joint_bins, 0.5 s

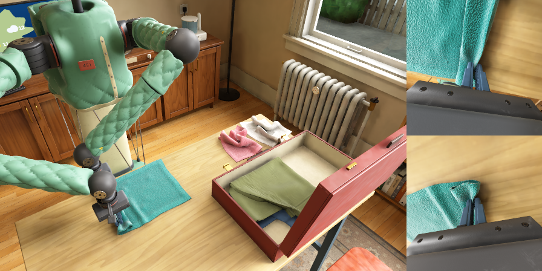R joints 89 45 -111 106 -94 66 -119, 718 -195 21, 0 7 -100, 0 -100 -7, 5. L joints 105 -3 -127 105 99 -54 99, 554 -193 22, 0 7 -100, -1 -100 -7, 7. Torso joints 648. Base. Camera 1415 -302 939, -64 44 -63, 56 83 1

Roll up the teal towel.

140 108 116 128 115 166 152 16 126 153 131 148 99 169 140 16 128 128 128 128
